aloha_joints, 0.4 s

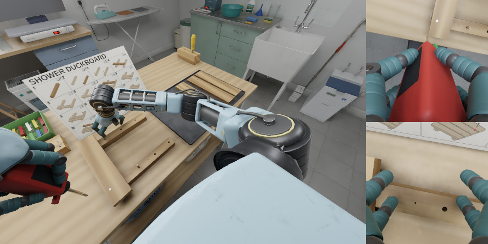R joints 60 23 -62 80 -131 78 -53, 602 -82 58, 37 14 -92, 20 -98 -6, 78, tips 19 -47 131, 19 47 131, -19 47 131, -19 -47 131. L joints 111 34 -77 117 -63 103 9, 326 74 301, 0 0 -100, 20 -98 0, 16, tips 21 16 129, 19 -17 130, -19 -16 129, -19 18 130. Torso joints 740. Base. Head -46 52. Camera 100 -56 554, 44 -44 -78, -71 -70 0
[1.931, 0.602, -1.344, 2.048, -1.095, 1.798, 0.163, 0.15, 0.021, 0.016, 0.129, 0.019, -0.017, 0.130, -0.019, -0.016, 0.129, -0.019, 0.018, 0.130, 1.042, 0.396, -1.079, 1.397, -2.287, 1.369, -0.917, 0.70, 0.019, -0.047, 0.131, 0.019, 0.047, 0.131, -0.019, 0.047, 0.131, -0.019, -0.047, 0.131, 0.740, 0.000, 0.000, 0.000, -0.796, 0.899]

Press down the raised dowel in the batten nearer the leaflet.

[1.933, 0.601, -1.342, 2.039, -1.093, 1.803, 0.157, 0.01, 0.018, -0.015, 0.111, 0.019, 0.027, 0.098, -0.019, 0.029, 0.088, -0.019, -0.027, 0.098, 1.046, 0.392, -1.082, 1.383, -2.283, 1.361, -0.924, 0.70, 0.019, -0.046, 0.131, 0.019, 0.047, 0.131, -0.019, 0.047, 0.131, -0.019, -0.048, 0.133, 0.738, 0.000, 0.000, 0.000, -0.796, 0.899]
